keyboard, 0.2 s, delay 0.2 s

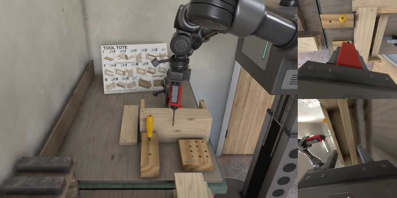R 123 645 1032, 0 9 -100, -1 100 9, 62. L 105 442 775, -3 100 1, 25 0 97, 42. Base. Camera 741, 0 51 86, 100 -1 0

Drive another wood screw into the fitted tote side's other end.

L> d26 f22 s22 e1 x10
